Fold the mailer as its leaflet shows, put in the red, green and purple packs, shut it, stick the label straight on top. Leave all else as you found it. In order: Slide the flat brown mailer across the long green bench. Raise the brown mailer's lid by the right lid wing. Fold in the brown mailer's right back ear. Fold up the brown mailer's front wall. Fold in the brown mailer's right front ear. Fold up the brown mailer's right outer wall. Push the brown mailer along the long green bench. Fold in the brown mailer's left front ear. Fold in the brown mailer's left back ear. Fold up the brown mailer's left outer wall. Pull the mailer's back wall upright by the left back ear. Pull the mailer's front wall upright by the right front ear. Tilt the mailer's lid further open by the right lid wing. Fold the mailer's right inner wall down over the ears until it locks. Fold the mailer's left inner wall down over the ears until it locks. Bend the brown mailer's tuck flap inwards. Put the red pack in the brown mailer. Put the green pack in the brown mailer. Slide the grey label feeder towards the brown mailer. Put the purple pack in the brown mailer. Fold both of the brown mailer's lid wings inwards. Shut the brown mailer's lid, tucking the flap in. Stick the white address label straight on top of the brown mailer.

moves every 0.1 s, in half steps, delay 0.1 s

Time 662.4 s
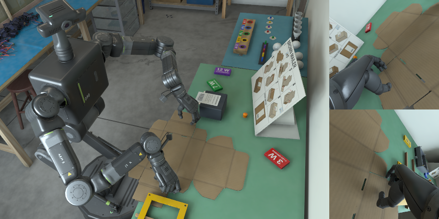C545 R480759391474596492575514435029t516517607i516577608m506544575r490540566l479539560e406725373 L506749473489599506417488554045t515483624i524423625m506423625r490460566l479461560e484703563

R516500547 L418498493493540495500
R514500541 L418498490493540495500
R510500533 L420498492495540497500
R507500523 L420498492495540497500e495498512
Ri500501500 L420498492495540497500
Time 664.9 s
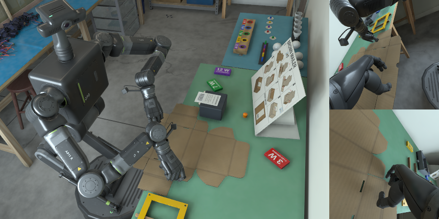C545 R486756402475597492576514436029t516517607i516577608m506544575r490540566l479539560e415726380 L466748468500600500473500596045t515483624i524423625m506423625r490460566l479461560e481706568

R585446483522488492500 L500506503
R599454484526484491500e548458507 L498514504
R605458485528484490500 L500522506502502499500
R608460485528484490500 L500530506
R606460486528484490500 L500530506
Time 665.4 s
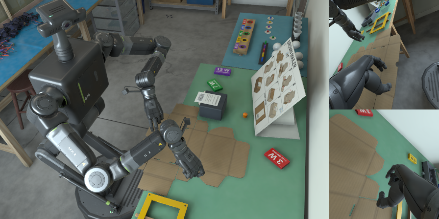C545 R506745398480598507582521447029t516517607i516577608m506544575r490540566l479539560e425717382 L466751469500600500474500597045t515483624i524423625m506423625r490460566l479461560e480707569

R603460486526484491500 L498528504500502500500
R593464486523484491500 L497520503
R579470488521488490500 L498518501
R553480492515492493500 L498514501
R530488495 L498510501m500500501
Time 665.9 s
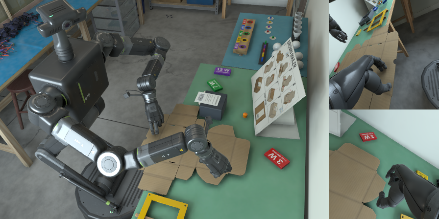C545 R530736396484595525590525463029t516517607i516577608m506544575r490540566l479539560e439704389 L466757470500600500475500597045t515483624i524423625m506423625r490460566l479461560e478709570

R512494498502498496500
L497502500
hold
R497498500500500500500 Lm500501500
hold
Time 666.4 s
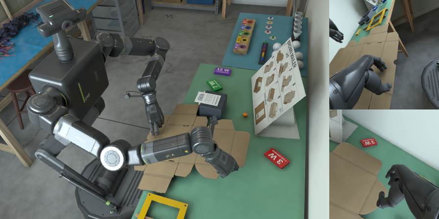C545 R534735396486595528591524466029t516517607i516577608m506544575r490540566l479539560e442700391 L466758470500600500475500597045t515483624i524423625m506423625r490460566l479461560e478710570

R497498500
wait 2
Lm501500500
hold
R497498497
hold
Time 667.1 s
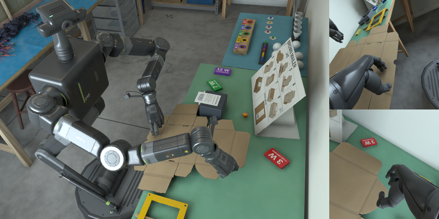C545 R534735395485595528591524466029t516517607i516577608m506544575r490540566l479539560e442700391 L466758470500600500475500597045t515483624i524423625m507424625r490460566l479461560e478710570

hold
hold
R494522502 Lm499499500
R493548504
R488572505
R488568505
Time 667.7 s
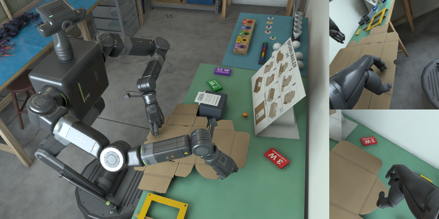C545 R533739396485595528591524466029t516517607i516577608m506544575r490540566l479539560e441703391 L466758470500600500475500597045t515483624i524423625m506423625r490460566l479461560e478710570

R480552507
R473530512 L500496500m500499501
R471512512 L500494500
R473504512 L500488500
R481498508i500499499 L497480500499504498500
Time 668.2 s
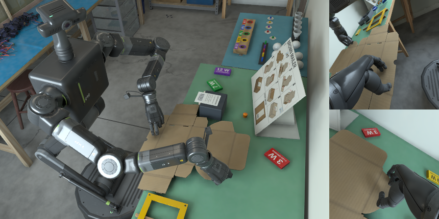C545 R529750397486595528591524466029t516517607i516578608m506544574r490540566l479539560e436711390 L466758470500600500475500597045t515483624i524423625m506424625r490460566l479461560e478710570

L499468498500508497500
L505460496499516493500
L513458494499524490500m500501499
L529466491498532488500e518458500
Rm500499500 L545478488500536487500e519456497
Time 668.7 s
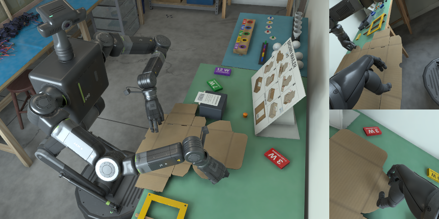C545 R527750398485595528591524466029t516517607i516577607m506544574r490540566l479539560e434713389 L468751469504600500484501599045t515483624i524423625m506423626r490460566l479461560e480705570

L561488485498538486500
L567496483498538486500
Rm501500500 L568500482498538486500
L565504481498538486500
Ri500499500 L555514485500532487500
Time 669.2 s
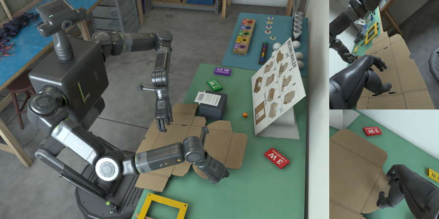C545 R527750398485595528591524466028t516517607i516577607m506543574r490540566l479539560e434713389 L482749466514599496515502599045t515483624i524423625m506424625r490460566l479461560e484697569

R497498500 L541526489499524490500
L522534495500514494500
L509538498
Rm499500500 L500532500
L498528501
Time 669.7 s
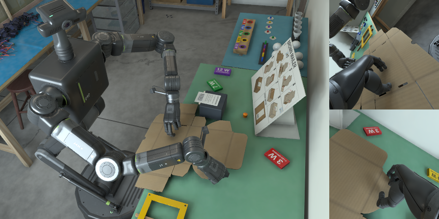C545 R527750398485595528591524466028t516517607i516577608m507543574r490540566l479539560e434713389 L491755463519598493532501595044t515483624i524424625m506424625r490460566l479461560e485698565

Li500498501
hold
L500524506t501499501i501496502
Lt501498501
Li501495502
Li501494501
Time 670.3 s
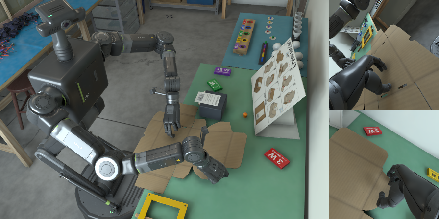C545 R526750399485595528591524466028t516517607i516577608m506543574r490540566l479539560e434713390 L491755462519598491532502595044t515484625i523426625m506424625r490460566l479461560e485699565

Ri500500499 Lt501498500
R504498499 Li502493501
Lt501498500
Li502493501
Li502492501
Lt501498500
Li502492501
R496496501 Li501491501
R484494506499502498500 L498526504i501491502
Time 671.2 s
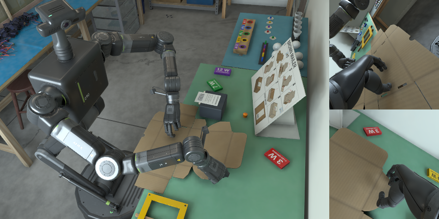C545 R527750399485595528591524466028t516517607i516577607m506543574r490540566l479539560e434713390 L491755463519598491532502595044t515483624i524425625m506424625r490460566l479461560e485699565

R472484510499502496500e472520476
R462470514498502491500i500499501e463522469 Li502490502
R452454517497502490500 L498526504504500499500
R444436521494500487500i501494500
R438426526494500487500i501491499 Li501489501
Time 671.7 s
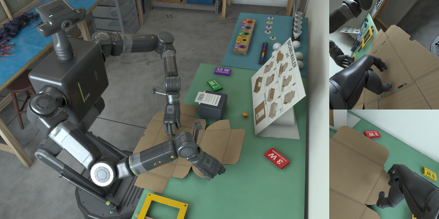C545 R522745400491596526591518464032t516517607i515584608m506544575r490540566l479539560e429716385 L491755463519598491532503595044t515483624i524425626m506424625r490460566l479461560e485699565

R431424530494498484500i502489499 Li501488501
R424428531494500484500i502490499
R419434532496500485500i501492499
R415444533497500490500i501495498 Li501487500
R410454537498498494500 Lt501499500
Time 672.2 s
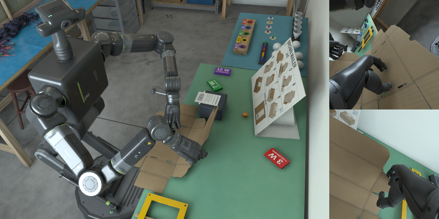C545 R506727407504598521593504463027t516517607i516575608m506543574r490540566l479539560e419720378 L491755463519598490533503594044t515483624i524425626m506424625r490460566l479461560e485699566

R408466536497498497500i500498499
R405476536i500499500
R409488535i500500499e469502479
R419496532i500501500e470484465 Lt501501500i502488501
R440500522e475474461
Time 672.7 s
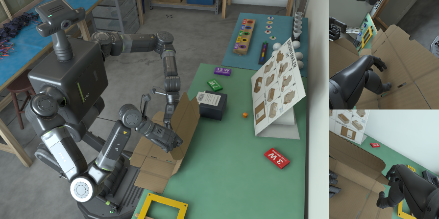C545 R485720415508598519593499463027t516517607i516574607m506543574r490540566l479539560e412722374 L491755463519598491533502595044t515482624i523424625m506424625r490460566l479461560e485699565

R468502512e485476470 Lt502501500i502487501
R502500499i500500499e497482484
R531498487 Lt502501501
R553498479
R566502473i500500501 Lt502502501
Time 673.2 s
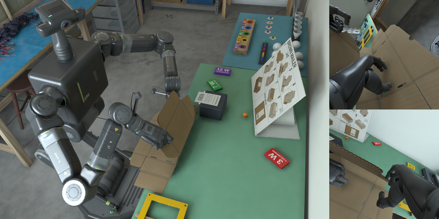C545 R477720418508598519593500463028t516517607i516576607m506543574r490540566l479539560e409717368 L491755463519598491533503595044t515482624i524424625m506424625r490460566l479461560e485699566

R574506469
R575514468
R576520469i500500501 Lt502503500
R575528471501500502500
R572534468504500505500i500501501
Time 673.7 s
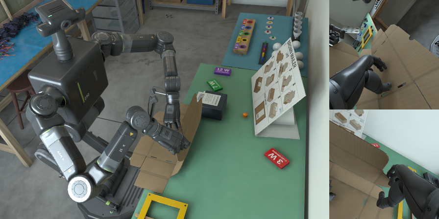C545 R495721411507598519593500463028t516517607i516576607m506543574r490540566l479539560e414715371 L491755463520598491532502595044t515482624i524424625m506424625r490460566l479461560e485699565

R565540466504500507500 Lt502503501i502486502
R552542453502500509500
R532540436502500509500
R511534417502500506500i500499499 L498526501t502503500
R495524407501496504500m501500500 L498522501i502485500
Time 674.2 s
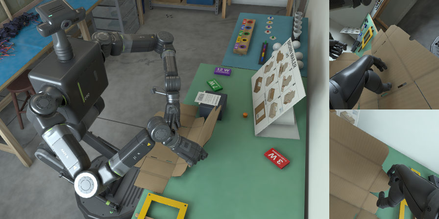C545 R508729403501598521593506464029t516517607i516578608m506543574r490540566l479539560e419714373 L491755463519598490533503594044t515482625i524424626m506424625r490460566l479461560e485699566

R490510417496490501500 L502512499t501504500
R494502440490480498500 L505498496i502484500
R500496463486472496500 L509482492t500501500i501485500
R507494481483466496500m499500500 L515468490t499498500
R507490489481466496500 L515464493i499508500
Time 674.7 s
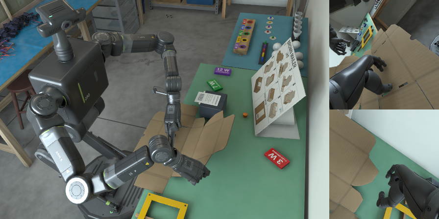C545 R507732386498599517596506474029t516517607i516577607m507543574r490540566l479539560e413712368 L492754462519598492533501595054t516486625i525410626m506424625r490460566l479461560e486698565

R508490494481464496500 L507474496i499513499
R506490495482466494500 L503488500i499512499
R506492495486470496500 L500496500
R505494496490480498500
R502496499496490498500 Li500501500
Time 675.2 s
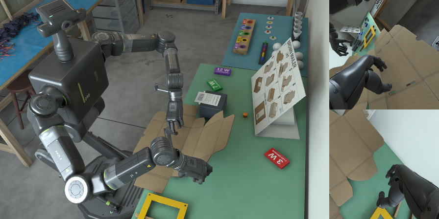C545 R509730383499600503600501499029t516517607i516577607m506543574r490540566l479539560e414709366 L494749461519598493532501595046t515484625i524422625m506424625r490460566l479461560e487696563

hold
hold
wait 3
R498500501
R497500503
hold
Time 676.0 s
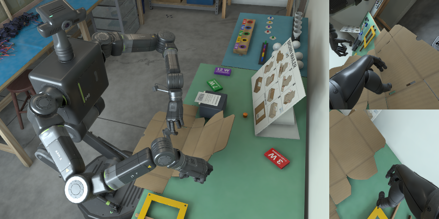C545 R510730383500600500600500506029t516517607i516577607m506543574r490540566l479539560e414709366 L494749461519598493532500595045t515484625i524423625m506424625r490460566l479461560e487696563

hold
hold
B499500500
B491498500
R497498500 B476494500
B460491500
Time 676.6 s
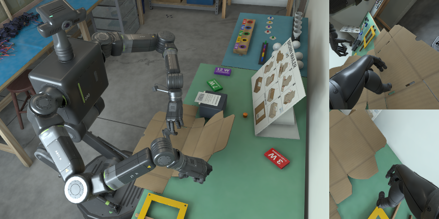C545 R509731383499600500600501506029t516517607i516577607m506543574r490540566l479539560e413709366 L493750461519598493532501595045t515484625i524423625m506424625r490460566l479461560e486696563

B450488501
B449488501
R500500500 B454489501
B468493500
B485497500
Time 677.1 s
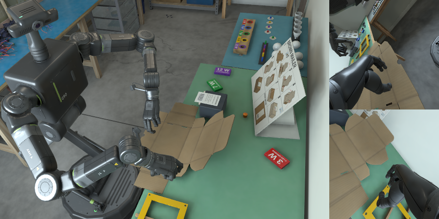C545 R482729387500600500600500506029t516517607i516577607m506543574r490540566l479539560e389709370 L467749465520598493532500595045t515484625i524423625m506424625r490460566l479461560e462696567

hold
hold
hold
hold
hold
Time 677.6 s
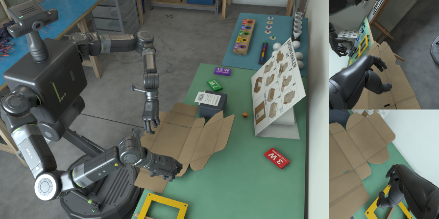C545 R483731387499600500600501506029t516517607i516577607m506543574r490540566l479539560e386709370 L467750465519598493532501595045t515484625i524423625m506424625r490460566l479461560e458696567

hold
hold
hold
hold
hold
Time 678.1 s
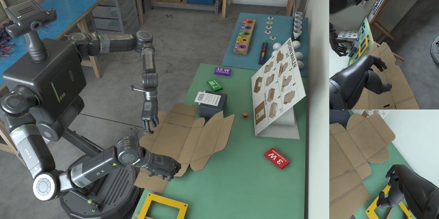C545 R482730387500600500600500506029t516517607i516577607m506543574r490540566l479539560e386709370 L466749465519598493532500595045t515484625i524423625m506424625r490460566l479461560e458696568

hold
R500502503498492494500 L525500502502500506500
R502506506497484490500 L558504501505500512500
R503512510496476483500 L591506499507502518500
R505512512496472480500 L604508499507502520500
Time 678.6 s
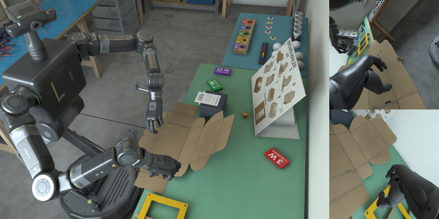C545 R482731388504600499599496513029t516517607i516577607m506543574r490540566l479539560e385710370 L473750466515599495532500595045t515484625i524423625m506424625r490460566l479461560e459696566

R506516513495468478500 L598510498507502520500
R506514513495466478500 L582516501507502518500
R506516513493466477500 L554524502505502512500
R505516512493466477500 L531526503
R506516513493466477500 L510524502
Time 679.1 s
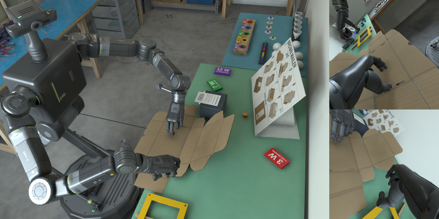C545 R485735391522598498590481538029t516517607i516577607m506543574r490540566l479539560e380714370 L492754465500600500534500594045t515484625i524423625m506424625r490460566l479461560e462698553

R506516513495466478500 L501516502
R508516512495468478500 L500516503
R508518512495468478500 Lt498499499
R509518511493466477500
R509518514493466477500 Lt497498499
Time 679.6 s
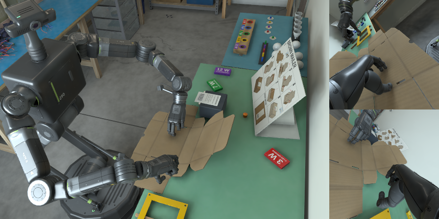C545 R487739393539592502572468562029t516517607i516577607m506543574r490540566l479539560e377718371 L492755465500600500534500594046t517485624i524423625m506424625r490460566l479461560e462699551

R509516514493466477500 Lt496498500
R509516514493466477500 Lt496497501m500499501
R509518511495466478500 Li499500501
R509518511495468478500 Lt495497500
R508516509494472481500 L500516503500500500500t495497500
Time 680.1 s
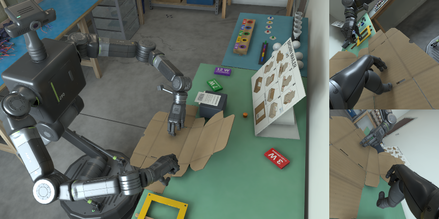C545 R489743397554584511545460580029t516517607i516577607m506543574r490540566l479539560e379722375 L492755465500600500534500594046t517484625i524423626m506423625r490460566l479461560e462699551

R506512508494476484500 Li499500500
R504506505497486490500 Lt496497500
R503500500499494496500 Lm500499500
Lt495497500
hold
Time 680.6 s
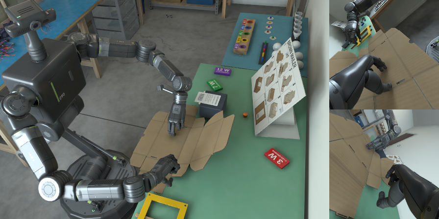C545 R491745398560578516530459586029t516517607i516577607m506543574r490540566l479539560e382724378 L492755465500600500534500594045t516483625i523423626m506423625r490460566l479461560e462699551

hold
Lt495497499
hold
R503500500
hold
Lt497498500
hold
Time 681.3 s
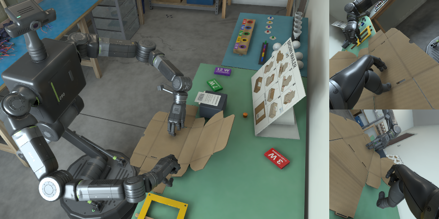C545 R491745398560579516530459586029t516517607i516577607m506543574r490540566l479539560e383724379 L492755465500600500534500594044t514482624i523423626m506423625r490460566l479461560e462699551

Lt497499500m501499500
Li500499500
R510510505500500503500 Lt498499500
R522528513501500504500
R536544524502500506500
R541548530501502504500 L498516504m499500500
R538536536498502504500 Lt498500500
R527518538
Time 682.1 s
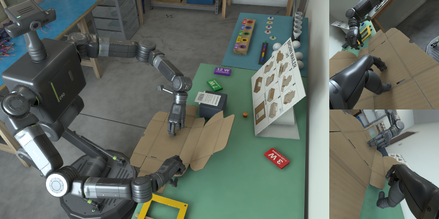C545 R497752401557580517532459585029t516517607i516577607m506543574r490540566l479539560e389724384 L492755465500600500534500594045t514483624i524423625m507423625r490460566l479461560e462699551

R514490541492504506500
R502466546488508508500 Lt499500500
R496452548481512511500e494480474 L498516504
R494452549479512512500t500501499
R502458558478512514500
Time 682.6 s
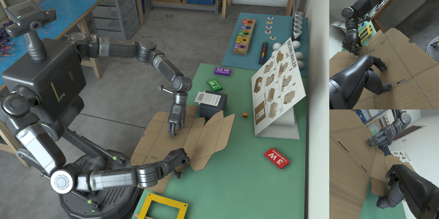C545 R500751410553584508538468587029t516516607i516577607m506543574r490540566l479539560e391722384 L492755465500600500534500594045t515483624i524424625m506423625r490460566l479461560e462699551

R512472566479512515500 Li501499500
R521486568480512514500
R526502565482510513500
R526510552486508509500 Li500499500
R521514537490506506500
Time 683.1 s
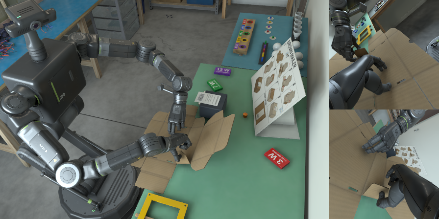C545 R502746424543589489549487586028t516517607i516577607m506543574r490540566l479539560e399716387 L493755465500600500533500594045t515483624i524423625m506423625r490460566l479461560e462699551

hold
R500498500500500500500 Lt499501501
R489490483505498496500 Lm501501501
R478484468508496494500
R474484457510494494500
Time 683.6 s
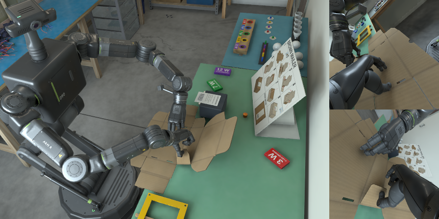C545 R505747428541590485551491586028t516517606i516577607m506543574r490540566l479539560e402715390 L493755465500600500534500594045t515482624i524423625m506423625r490460566l479461560e462699551

R474488451512492492500 Li500501500
R477492454514492491500 Lt498501500
R478490461512494492500t500499500
R474478472510496494500
R469460485507498496500 Lm500499500
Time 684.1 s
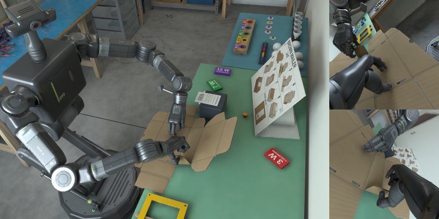C545 R499744418547588496545480587028t516517606i516577607m506543574r490540566l479539560e394718383 L493755465501600500533500594045t515483625i524423625m507424625r490460566l479461560e462699551

R459448498506504498500
R452444512509514498500
R445450525513522497500 Lt498501500
R442456533517530496500 Lm500499500
R440464540520534496500 L497514505
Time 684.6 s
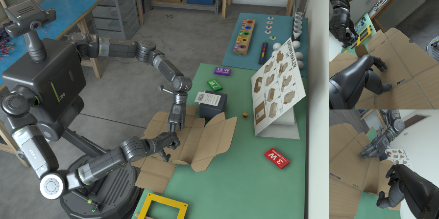C545 R490733418550587499550472582028t516517607i516577607m506543574r490540566l479539560e385719376 L493755465501600500533500594045t515483624i524423625m506423625r490460566l479461560e462699551

R438472545520536496500 L497508505
R439486549520536496500 L499500498500500503500
R442504552520538496500 L505488488501500507500
R443516556523538496500 L517480467504500515500
R444524555522538495500 L529480447508502519500
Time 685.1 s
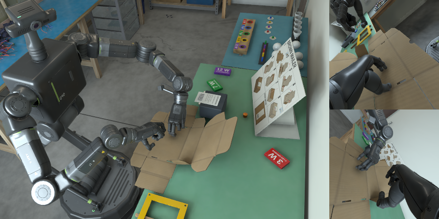C545 R476729428553585498569459559028t516517607i516577607m506543574r490540566l479539560e373728378 L493755464498600501533500594046t514484624i524423625m506423625r490460566l479461560e463699549

R444528555522536495500 L530494443510502521500t501500500
R447532555522538495500 L522512452507502518500t501499500
R450536555520538496500 L514522473503500510500
R454540557519538494500 L505526490
R461546559519536494500 L501522502t501500500
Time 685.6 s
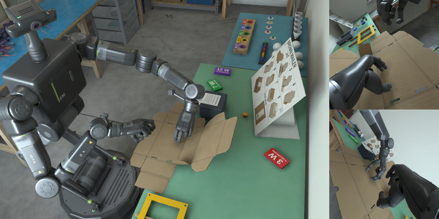C545 R463736441555584497581448527028t516517607i516577607m506543574r490540566l479539560e361747398 L498755453484599506535500594045t514483624i524423625m507423625r490460566l479461560e463697525

R467552557519536494500e437540611 L501522504
R475550550517534496500e451524581 L501524504
R480544541514530498500e466512555 Lm499498502
R488530529512522498500e479504537
Lt501499500
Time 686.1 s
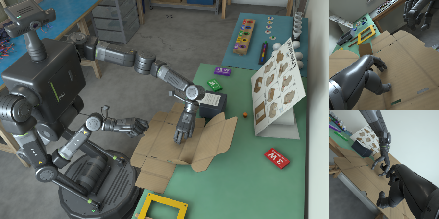C545 R455747454557582494582443496028t516517607i516577607m506543574r490540566l479539560e347756421 L498755453485599506535500594045t515484624i524423625m507425624r490460566l479461560e463698523

Lm498497502
R503500497 Lm498496503
hold
Lm498495503
hold
Lt501498500m498494503
R505500496
Lt502497501m498494504
